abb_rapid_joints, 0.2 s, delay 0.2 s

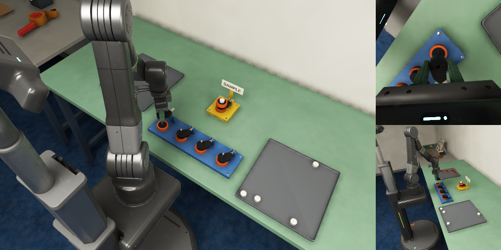R joints -32 21 120 0 39 74, 345 100 103, 0 0 -100, 67 74 0, 37. Torso joints 498. Base. Camera -233 -420 982, 52 35 -78, 57 -82 1
MoveAbsJ [-31.9,20.8,120.2,-0.2,38.9,74.2], vmax, fine, tool0;
g_MoveTo 36.7;
Set_torso [498.2];
Set_base [0.0,0.0,0.0];

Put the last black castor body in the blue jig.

MoveAbsJ [-31.6,22.2,120.5,-0.2,37.2,73.9], vmax, fine, tool0;
g_MoveTo 23.7;
Set_base [0.0,0.2,0.0];
